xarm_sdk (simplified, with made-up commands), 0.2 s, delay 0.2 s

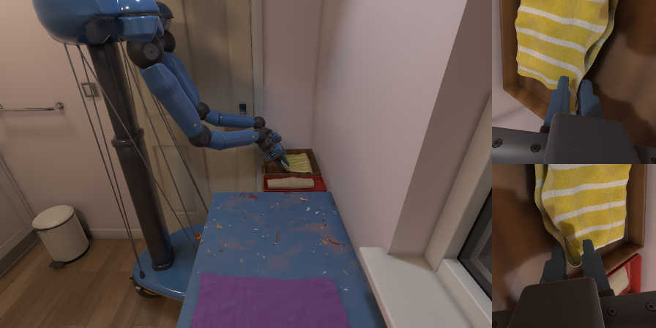R 616 -16 833, 61 -2 -79, 78 -16 61, 22. L 643 119 833, 57 -22 -79, -78 17 -60, 14. Base. Camera 267 -1157 1504, 11 87 -48, 99 -15 -5
right.set_servo_cartesian([616.3, -16.5, 833.3, 142.5, -4.7, 81.8])
right.set_gripper_position(201)
left.set_servo_cartesian([642.8, 118.5, 832.8, -142.8, -4.6, -105.6])
left.set_gripper_position(129)
base.move(0.0, 0.0, 0.0)

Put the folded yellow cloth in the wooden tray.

right.set_servo_cartesian([608.9, -17.5, 864.5, 147.4, -5.0, 81.4])
left.set_servo_cartesian([636.5, 123.0, 866.1, -147.6, -5.0, -105.2])
base.move(0.1, 0.1, 0.0)
